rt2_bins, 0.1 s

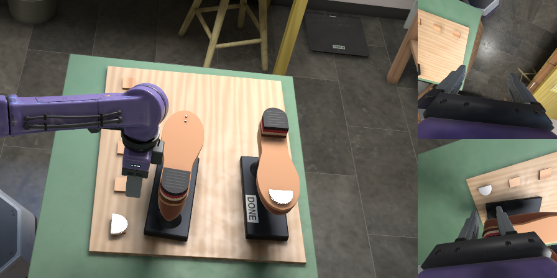R 472 -440 170, 0 0 -100, 21 98 0, 40. L 556 188 354, 0 0 -100, 0 100 0, 94. Base. Camera 324 -1273 1250, 21 64 -74, 98 -16 14

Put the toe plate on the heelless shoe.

0 123 129 112 128 129 129 84 128 128 128 128 128 128 0 128 128 128
